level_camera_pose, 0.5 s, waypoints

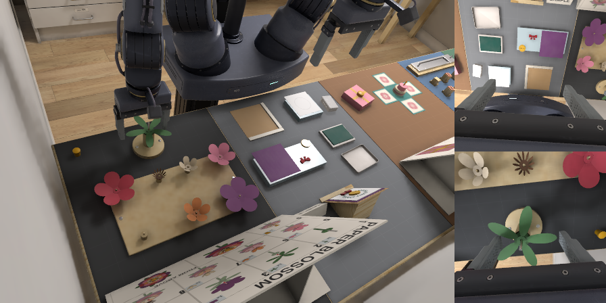R -84 602 520, -1 100 0, -88 0 -47, 93. L 317 369 600, 0 100 0, -88 0 -48, 110. Base. Camera 677, 16 77 62, 98 -20 0
R479651380499600500412500453093 L579592400500600500412500452110 B500500500

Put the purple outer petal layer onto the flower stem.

R484641378500600500411500453098
